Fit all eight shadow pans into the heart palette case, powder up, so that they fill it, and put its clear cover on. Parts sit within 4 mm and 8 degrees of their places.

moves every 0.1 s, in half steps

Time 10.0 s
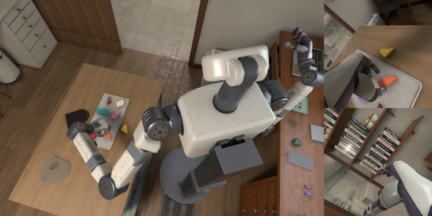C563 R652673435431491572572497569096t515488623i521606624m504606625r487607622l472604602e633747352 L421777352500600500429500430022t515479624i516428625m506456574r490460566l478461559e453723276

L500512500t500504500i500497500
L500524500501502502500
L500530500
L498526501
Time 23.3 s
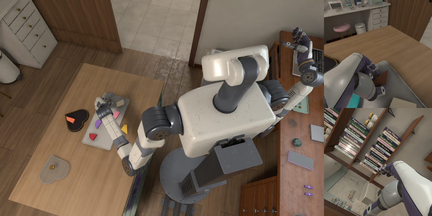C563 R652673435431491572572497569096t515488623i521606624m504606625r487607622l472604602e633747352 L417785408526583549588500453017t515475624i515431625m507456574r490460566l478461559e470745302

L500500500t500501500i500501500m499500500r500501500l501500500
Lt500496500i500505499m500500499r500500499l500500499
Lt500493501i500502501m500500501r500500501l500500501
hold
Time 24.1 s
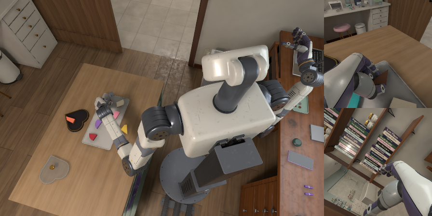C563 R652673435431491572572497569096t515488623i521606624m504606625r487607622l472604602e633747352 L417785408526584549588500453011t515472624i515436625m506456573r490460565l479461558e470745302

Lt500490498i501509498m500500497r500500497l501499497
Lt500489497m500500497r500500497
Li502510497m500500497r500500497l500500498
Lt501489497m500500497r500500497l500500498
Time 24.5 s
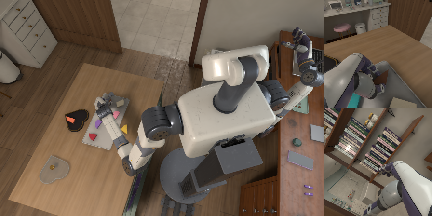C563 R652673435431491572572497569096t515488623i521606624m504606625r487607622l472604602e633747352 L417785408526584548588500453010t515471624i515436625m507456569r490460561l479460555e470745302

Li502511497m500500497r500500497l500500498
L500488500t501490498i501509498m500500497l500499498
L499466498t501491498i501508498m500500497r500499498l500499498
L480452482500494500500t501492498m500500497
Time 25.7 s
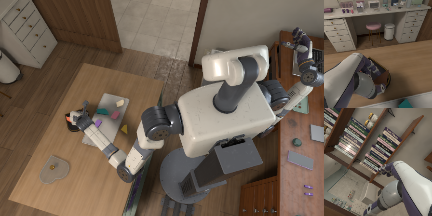C563 R652673435431491572572497569096t515488623i521606624m504606625r487607622l472604602e633747352 L384775382508584554599500487011t515472624i516436625m507456564r490457557l478458551e465741295

L404500419501466502500
L420510432501472502500
L449524454498482501500
L475528480498490501500
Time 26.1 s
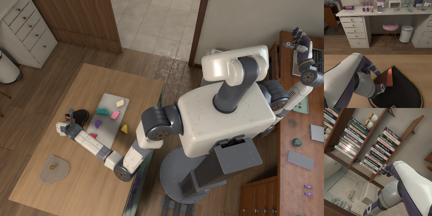C563 R652673435431491572572497569096t515488623i521606624m504606625r487607622l472604602e633747352 L365777366496583555600500508010t515471625i515435626m507456565r490458558l478458552e462740297

L491520493
L499510498
hold
hold
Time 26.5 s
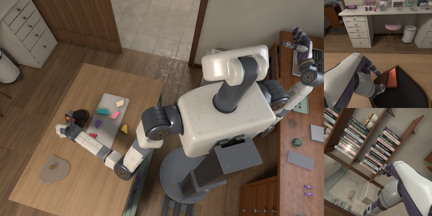C563 R652673435431491572572497569096t515488623i521606624m504606625r487607622l472604602e633747352 L364780365494584554599500510010t515471625i515435626m507456565r490458558l478458552e462740298

hold
hold
L501502502
L500504500499502498500
L502506499
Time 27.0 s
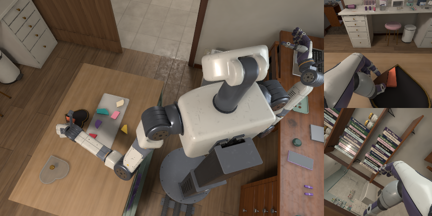C563 R652673435431491572572497569096t515488623i521606624m504606625r487607622l472604602e633747352 L364780365495584554600499509010t515471625i515435626m507456565r490458558l478458552e462740298

L500508500
L500510500
L500508500
L500508500
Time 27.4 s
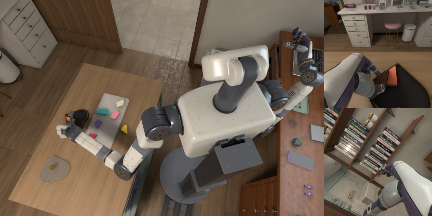C563 R652673435431491572572497569096t515488623i521606624m504606625r487607622l472604602e633747352 L364782365496584554600499509010t515471625i515435626m507456565r490458558l478458552e462740298

L500508500
L498506501502502499500
L495504504
L492502506500502500500
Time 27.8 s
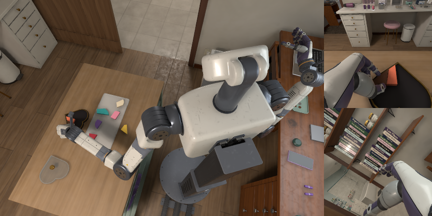C563 R652673435431491572572497569096t515488623i521606624m504606625r487607622l472604602e633747352 L364784366496584555600499508010t515471625i515435626m507456565r490458558l478458552e462740298

Lt500495498i501507498l501501500
Lt500497499i501504499
Lt500499500i500501500l500499500
Lt500501500i500497500l500499500
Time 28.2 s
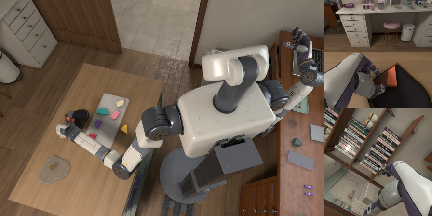C563 R652673435431491572572497569096t515488623i521606624m504606625r487607622l472604602e633747352 L363783366496584555600499508012t515472625i515435626m507456565r490458558l478458552e461740299

Lt500504500i500496500
Li500496500
Lm500500502r500501502l500501501
Li500499500m500501505r500501504l500502503
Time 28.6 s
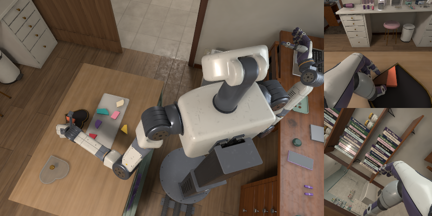C563 R652673435431491572572497569096t515488623i521606624m504606625r487607622l472604602e633747352 L363783366496584555600499508017t515476624i515431626m507456566r490458559l478459553e461740299

Lm500500506l500501502
Lm500501506r500500504l501502503
Li500501500l501501503
Lm499500502l501501503
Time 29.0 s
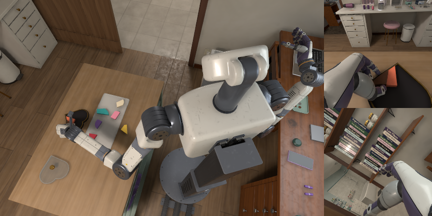C563 R652673435431491572572497569096t515488623i521606624m504606625r487607622l472604602e633747352 L363783366496584555600499508017t515476624i515431626m507457573r490459563l479461557e461740299

Lm499500502r500500502
Ll500500502
hold
L500492500r500501501
L500482500
L500472500r500501501
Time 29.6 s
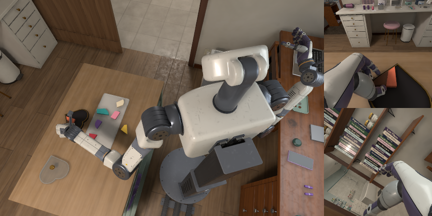C563 R652673435431491572572497569096t515488623i521606624m504606625r487607622l472604602e633747352 L363782366496584554600499508017t515476624i515431626m506457574r490459566l478461559e461740298

L500468500
L500472500
L500480500
hold
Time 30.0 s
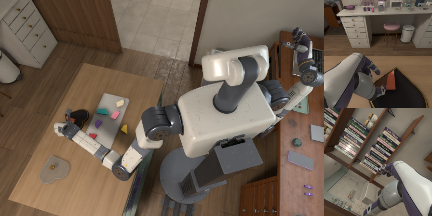C563 R652673435431491572572497569096t515488623i521606624m504606625r487607622l472604602e633747352 L363777366496584555600499508017t515476624i515431626m506457574r490460566l478461559e460739297

hold
L500500500
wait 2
L515498500497512499500t500510500i500490500
L534496499494524500500t500515500i500485500
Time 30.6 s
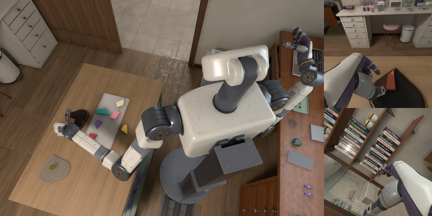C563 R652673435431491572572497569096t515488623i521606624m504606625r487607622l472604602e633747352 L364776366497584554600499507017t515476624i515431626m506457574r490460566l478461559e460738296

L560496499487542501500
L580498499484554502500
L589498500482562503500
L593498500483564505500e485446428
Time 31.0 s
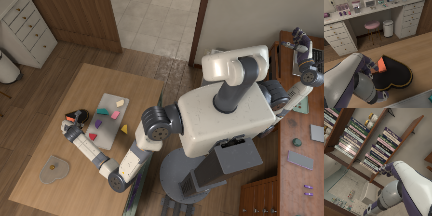C563 R652673435431491572572497569096t515488623i521606624m504606625r487607622l472604602e633747352 L380776365513590543596500471039t515490624i515416626m506457574r490460566l478461559e459732283

L591498501483564507500e485446437
L593500500484564509500e487450447
L596500501485564511500e488454455
L596500501488564512500
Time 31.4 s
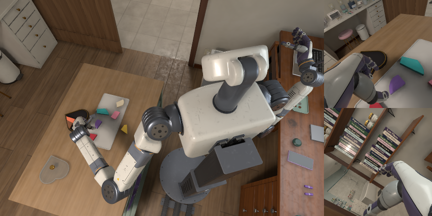C563 R652673435431491572572497569096t515488623i521606624m504606625r487607622l472604602e633747352 L399776365521595524574500433039t515491624i515416626m506457574r490460566l478461559e456722272

L596498501488564514500
L596498501489564515500
L598500501492564516500
L597500499494562516500
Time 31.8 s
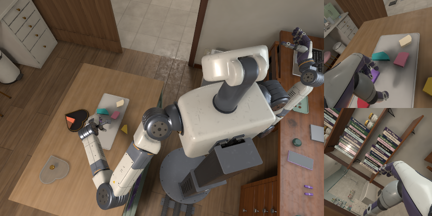C563 R652673435431491572572497569096t515488623i521606624m504606625r487607622l472604602e633747352 L418776364517598507538500407039t515491624i515416626m506457574r490460566l478461559e454714266

L599500498496562517500
L599500498499562518500
L599502498499564518500
L592508497501560517500
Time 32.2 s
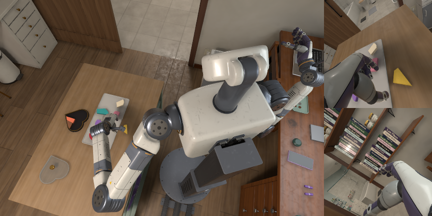C563 R652673435431491572572497569096t515488623i521606624m504606625r487607622l472604602e633747352 L438776363505600500494500400039t515491624i515416626m506457574r490460566l478461559e452708263

L565518499502542510500
L534526499502522504500
L511520500
L502508499500502500500
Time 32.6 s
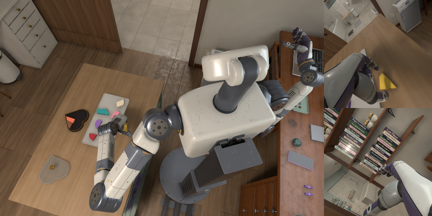C563 R652673435431491572572497569096t515488623i521606624m504606625r487607622l472604602e633747352 L447780362500600500474500403039t515491624i515416626m506457574r490460566l478461559e450706263

hold
L500500500
hold
L501504502
L499510503
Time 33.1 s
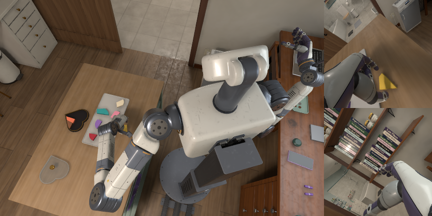C563 R652673435431491572572497569096t515488623i521606624m504606625r487607622l472604602e633747352 L447780363500600500474500403039t515491624i515416626m506457574r490460566l478461559e450707263

L499518503500498500500
L501522502
L500522500t500495500i500504500
L500516500
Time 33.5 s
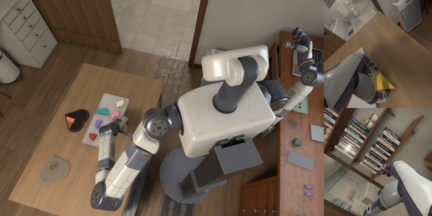C563 R652673435431491572572497569096t515488623i521606624m504606625r487607622l472604602e633747352 L447784363500600500475500403038t515490624i515417626m506457574r490460566l478461559e450709265

L500510500i500504500
L500504500t500496500i500503500
Lt500492499i500507499m500500498r500500498l501500498
Lt500499500i500503500m500499500r500500499l501500500
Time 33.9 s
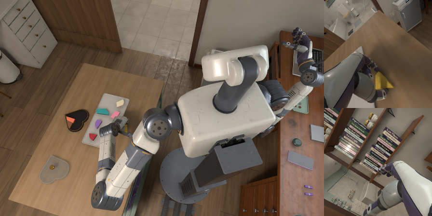C563 R652673435431491572572497569096t515488623i521606624m504606625r487607622l472604602e633747352 L447785363500600500475500403028t515483624i515422626m506457574r490460566l479461559e451709265

L500500500t500495499i500507499m500500498r500500499l500500499
Lt501491499i501511499m501500497r500500497l500500498
Lt501489498i501511498
Lt501488498i501511498m500500497r500500497l501499497
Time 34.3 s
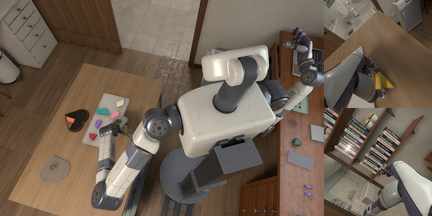C563 R652673435431491572572497569096t515488623i521606624m504606625r487607622l472604602e633747352 L447786363500600500475500403026t515482624i515425625m507457571r490460563l479461557e451709265

Li501511498m500500497r500500497
Lm500500497l501499498
Lm500500497r500500497l500500498
L500496500
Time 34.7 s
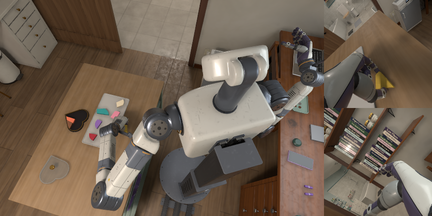C563 R652673435431491572572497569096t515488623i521606624m504606625r487607622l472604602e633747352 L447785363500600500475500403025t515482624i515425625m506457567r490460560l479460554e451709265

L500478500t500491499i501509499m500500497r500499497l500500498
L494460500500496500500t500492499l500499498
L468450507500480500500i501508499m500499498
L439452514500464500500t500493499r499499499l500499499
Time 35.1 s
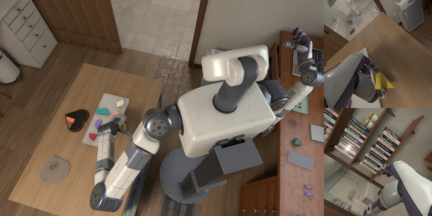C563 R652673435431491572572497569096t515488623i521606624m504606625r487607622l472604602e633747352 L445779364500600500480500402026t515482624i515425625m506456564r490459557l479459552e451707263

L419470518500450500500i501507499r499498500
L411490521500446500500
L408500523500444500500l500500501
L405500522500444500500m500500501
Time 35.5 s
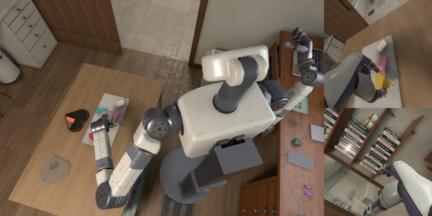C563 R652673435431491572572497569096t515488623i521606624m504606625r487607622l472604602e633747352 L427775368500600500516500401026t515482624i515425625m506456564r490457557l478459551e454715267

L405500522501442502500
L405500522499442503500
L407500521499444503500t500494499
L408500523500444500500
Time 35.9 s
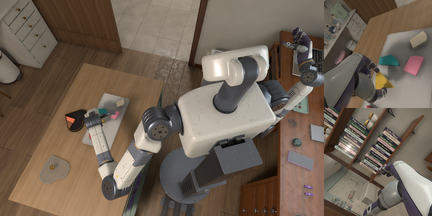C563 R652673435431491572572497569096t515488623i521606624m504606625r487607622l472604602e633747352 L408775372500600500554500416027t515482624i515425625m506456565r490457557l478459552e455726277

L408500523500442500500
L408500523499444503500
L407500521499444503500
L407500521499442503500t501493499i500506499r500501501
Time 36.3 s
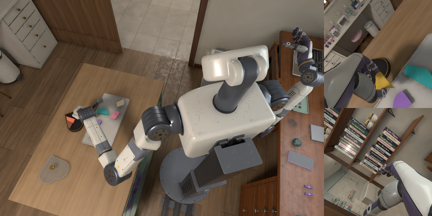C563 R652673435431491572572497569096t515488623i521606624m504606625r487607622l472604602e633747352 L389775377500600501582500443027t514482624i515425625m506456565r490457557l478459552e453733293

L408500523498444501500
L408500523498444501500
L408502523498444501500
L411506521499446503500
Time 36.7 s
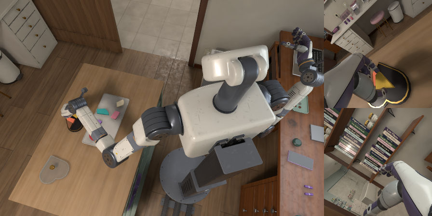C563 R652673435431491572572497569096t515488623i521606624m504606625r487607622l472604602e633747352 L372775381501600501597499475027t515482624i515425625m506456565r490458558l478459552e448735313

L433516517499460503500
L461526510499476503500
L484524502498490501500
L496514500
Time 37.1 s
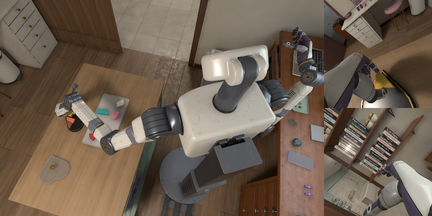C563 R652673435431491572572497569096t515488623i521606624m504606625r487607622l472604602e633747352 L361779384500600500600500501027t515482624i515425625m506456565r490458558l478459552e445733325

hold
hold
hold
L501502502499500503500
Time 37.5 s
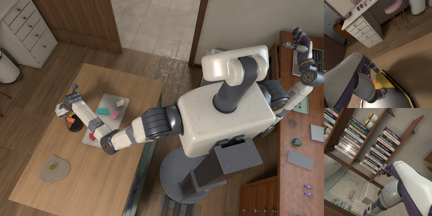C563 R652673435431491572572497569096t515488623i521606624m504606625r487607622l472604602e633747352 L360780384500600500600500500027t515482624i515425625m506456565r490458558l478459552e445734325

L501502502497498503500
L501504502
L501506502498500501500
L500510500
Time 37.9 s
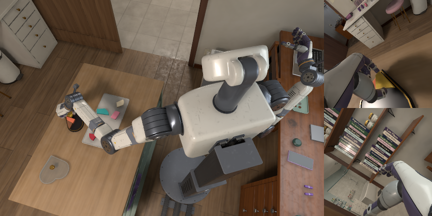C563 R652673435431491572572497569096t515488623i521606624m504606625r487607622l472604602e633747352 L361781384498600498600502501027t515482624i515425625m506456565r490458558l478459552e445734326

L500510500
L500508500
L500508500
L497506499
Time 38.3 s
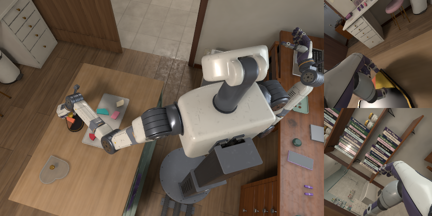C563 R652673435431491572572497569096t515488623i521606624m504606625r487607622l472604602e633747352 L361783384498600498600502501027t515482624i515425625m506456565r490458558l478459552e445734326

L494504500
L491500499
hold
L498500501t500497500i500503500
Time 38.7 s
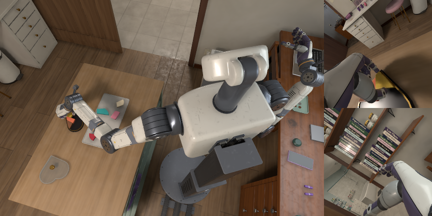C563 R652673435431491572572497569096t515488623i521606624m504606625r487607622l472604602e633747352 L359783384499600498600501501027t515482624i515425625m506456565r490458558l478459552e445733327

Lt501500500i501500500
Lt500502500i500498500
Lt500503500i500497500
hold
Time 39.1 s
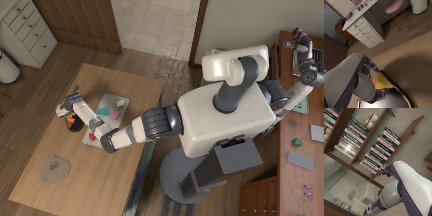C563 R652673435431491572572497569096t515488623i521606624m504606625r487607622l472604602e633747352 L359783384498600498600502501031t515485624i515422625m506456565r490458558l478459552e445733327

Li500498500
Lm500501505r500502503l501501503
Lm500501507l500501503
Lm500501507r501502504l500500503
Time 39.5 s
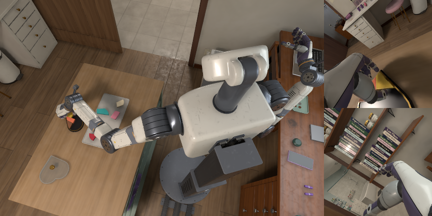C563 R652673435431491572572497569096t515488623i521606624m504606625r487607622l472604602e633747352 L359783384498600498600502501032t515486624i515421625m506457569r490460561l478460555e445733327

Lm500500505r500500502l500500503
Lr500500502l500500502
Lr500500502l500500502
Lr500500502
Lr500500502
L500490500r500499502l501501502
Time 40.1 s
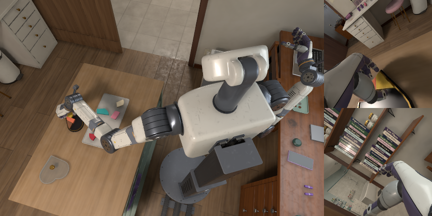C563 R652673435431491572572497569096t515488623i521606624m504606625r487607622l472604602e633747352 L359783384498600498600502501032t515486624i515421625m506457574r490460564l478460558e445733327

L500480500
L499472498l501501501
L499470498
L500474500
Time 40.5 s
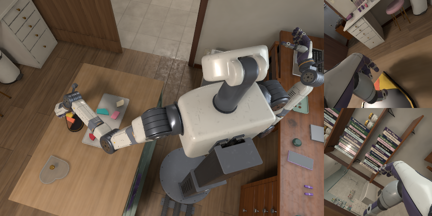C563 R652673435431491572572497569096t515488623i521606624m504606625r487607622l472604602e633747352 L359778384498600498600502501032t515486624i515421625m506457574r490460566l479461560e444733326

L500480500
hold
hold
hold
hold
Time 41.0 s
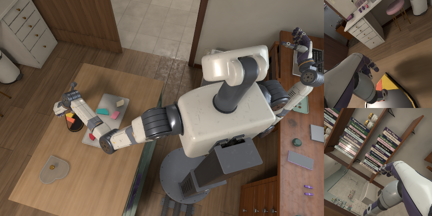C563 R652673435431491572572497569096t515488623i521606624m504606625r487607622l472604602e633747352 L359776384498600498600502501032t515486624i515421625m506457574r490460566l479461559e444733326

L517500495506504500500
L538500487514508498500t501495500i501505500m500500499r500500499l500500499
L565500475523514499500t500497500i500503500m500500501r500501500l500501500
L584500467532518498500t500496500i500504500m500499500r500500499l500500499
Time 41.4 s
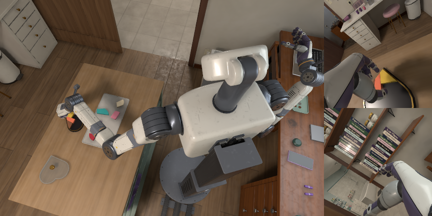C563 R652673436431491572572497569096t515488623i521606624m504606625r487607622l472604602e633747352 L366776382499600507600501496027t515483624i515424625m506457574r490460566l479461559e449737317

L595502463535522496500t500501500i499500500m500500501r500500501l500500501
L596502465534522494500t500500501e578518396
L596502465534522493500i500499500
L594502465536522492500
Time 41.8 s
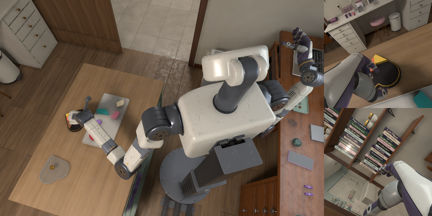C563 R652673435431491572572497569096t515488623i521606624m504606625r487607622l472604602e633747352 L386776375505595530598501481027t515483625i515424625m506457574r490460566l479461560e465741296

L594506465535522490500
L588508468532520489500t500500499
L562516477523514493500
L531522487513508495500
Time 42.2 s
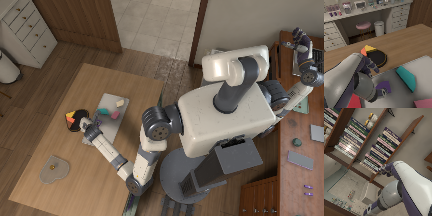C563 R652673435431491572572497569096t515488623i521606624m504606625r487607622l472604602e633747352 L403777369515586548595501468027t515482624i515424625m506457574r490460566l479461560e478739281

L510520498
hold
L501502502502500499500
hold
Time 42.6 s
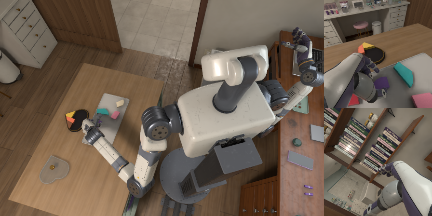C563 R652673435431491572572497569096t515488623i521606624m504606625r487607622l472604602e633747352 L404779369518585550594500467027t515483624i515424625m506457574r490460566l479461560e479738280

hold
L499506498
L499514498
L500522500500502500500
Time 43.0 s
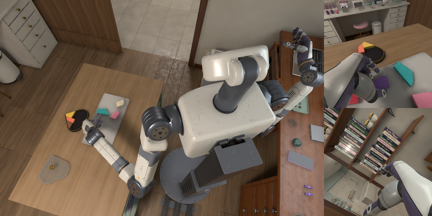C563 R652673435431491572572497569096t515488623i521606624m504606625r487607622l472604602e633747352 L405781369518585550594500467027t515483624i515424625m506457574r490460566l479461560e480738280

L500522500t500495500i500505500
L500518500
L500512500i500505500
L500508500t500499500
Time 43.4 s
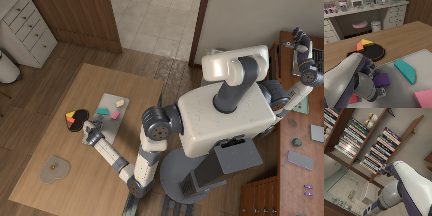C563 R652673435431491572572497569096t515488623i521606624m504606625r487607622l472604602e633747352 L405784369518585550594500466021t515478624i515428625m506457574r490460566l479461560e479738280

Lt500495500i500506499m500500498r500500498l500500498
Lt500499500i500502500m500499500r500500499l500500499
Lt500495499i500506499m500500499r500500498l500500499
Lt499500500i500500501m500500501r500500501l500500501
